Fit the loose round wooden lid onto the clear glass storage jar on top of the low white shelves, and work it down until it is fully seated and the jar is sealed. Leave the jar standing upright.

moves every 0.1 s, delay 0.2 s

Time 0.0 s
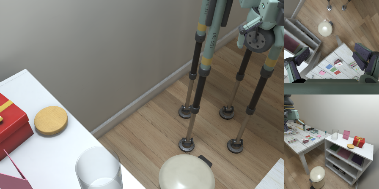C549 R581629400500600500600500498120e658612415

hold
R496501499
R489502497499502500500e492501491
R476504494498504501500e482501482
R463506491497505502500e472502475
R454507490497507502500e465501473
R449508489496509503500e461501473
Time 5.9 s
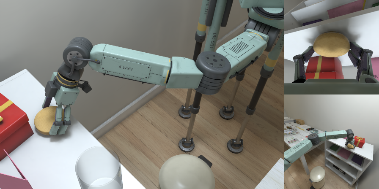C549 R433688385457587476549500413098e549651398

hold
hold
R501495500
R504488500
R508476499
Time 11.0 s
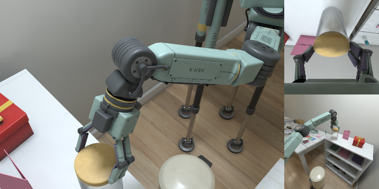C549 R478650329468586460578500438098e572633389

R500499500
R500498500
R500497500
hold
hold
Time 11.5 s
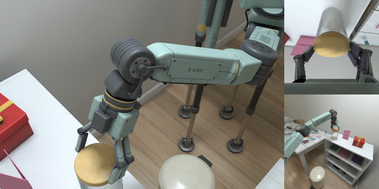C549 R478650329469587461578500438098e571633390

R500497501
hold
hold
R500500500
R500502500500500500522
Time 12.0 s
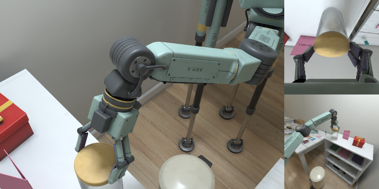C549 R478649329469587461578500438098e571632390

hold
R500501501
hold
hold
hold
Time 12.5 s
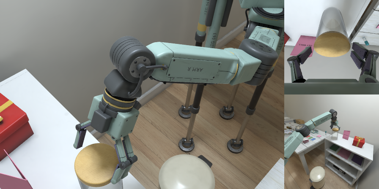C549 R478650329469587461578500438119e571633390

R501500500
R501494501
R503485503
R507473510
R513463517
R518461523
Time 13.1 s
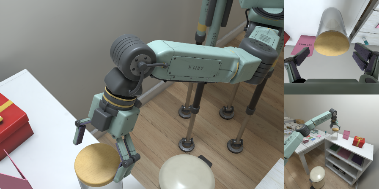C549 R479646330469587461578500438120e572630391

R522465527e522484499
R519476523
R513487515
R506495508
hold
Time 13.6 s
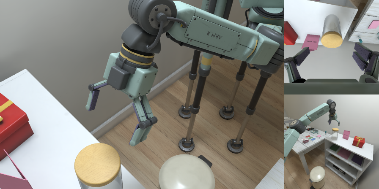C549 R488630341469586461578500438120e581622391

hold
hold
hold
hold
R500500500
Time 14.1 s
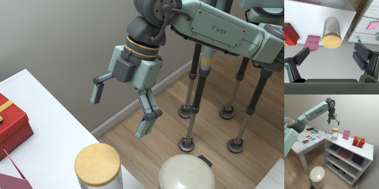C549 R489629342469587461578500438120e582622391

hold
hold
hold
hold
hold
